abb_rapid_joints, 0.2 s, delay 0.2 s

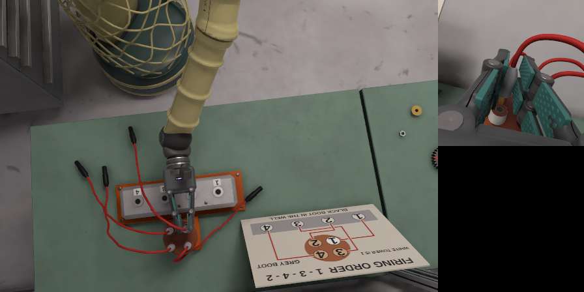R joints 108 -5 -42 110 -141 -59 27, 718 -710 212, 56 -83 0, -83 -56 2, 16. Torso joints 709. Camera 779 -642 1175, -8 16 -98, 89 45 0
MoveAbsJ [108.2,-5.0,-41.6,109.5,-141.4,-59.1,27.1], vmax, fine, tool0;
g_MoveTo 16.4;
Set_torso [709.0];

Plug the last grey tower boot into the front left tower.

MoveAbsJ [108.3,-5.1,-41.6,109.5,-141.4,-58.9,27.0], vmax, fine, tool0;
g_MoveTo 0.0;
